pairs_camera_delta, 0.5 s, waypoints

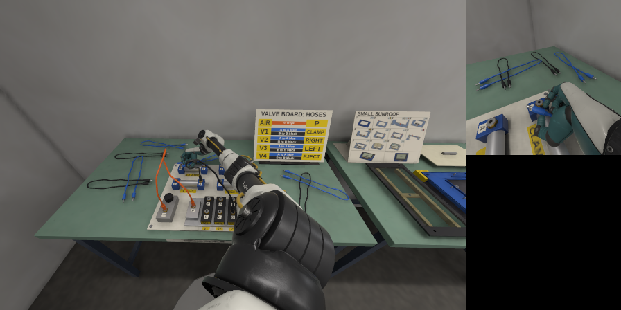R -258 62 866, -43 89 14, -75 -43 50, 8, tips 18 30 106, 18 62 108, 6 43 73, -10 40 65, -21 39 59. Base. Head -64 40. Camera 660, 1 -76 -65

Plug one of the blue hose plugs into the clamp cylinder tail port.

position x=+0 y=+3 z=+2 rotation rx=+0.0 ry=+0.0 rz=-0.1 grip=-7 thumb thumb_x=+0 thumb_y=+5 thumb_z=+0 index index_x=+0 index_y=-4 index_z=+0 middle middle_x=+0 middle_y=+0 middle_z=+0 ring ring_x=+0 ring_y=+0 ring_z=+1 little little_x=+0 little_y=+0 little_z=+1 | base forward=+0 left=+0 turn_left=+0.0
